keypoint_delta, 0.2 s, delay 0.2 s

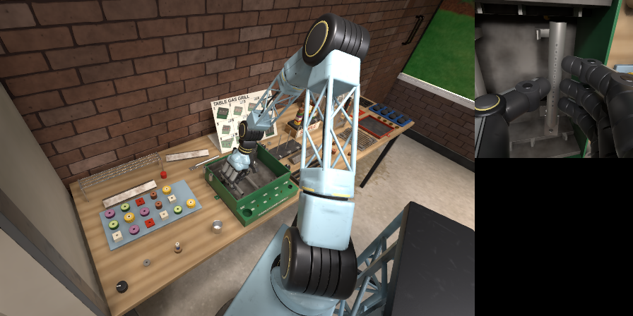R 60 843 747, -17 98 -14, -80 -22 -56, 10, tips 0 -16 173, 30 17 178, 0 17 177, -30 17 177. Base. Camera 947, 6 68 73, 100 -9 0

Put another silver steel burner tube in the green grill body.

R500524499493498497508502508t500516493i500490496m500491497r500491496
